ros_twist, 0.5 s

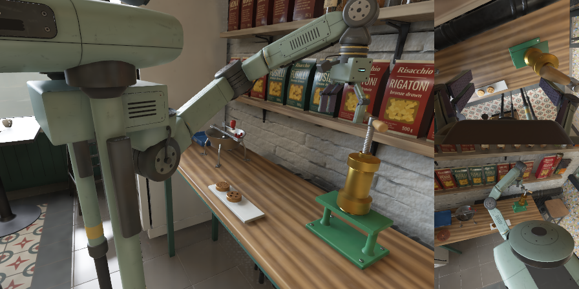R 645 -259 310, -1 0 -100, -54 -84 0, 120. Base. Camera -16 -515 451, 63 70 -34, 75 -66 2

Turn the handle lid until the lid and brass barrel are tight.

twist: {linear: {x: -0.054, y: -0.145, z: -0.003}, angular: {x: 0.00, y: 0.00, z: 0.00}}
gripper: {position: 0.119}
cmd_vel: {linear: {x: 0.000, y: 0.000}, angular: {z: 0.000}}
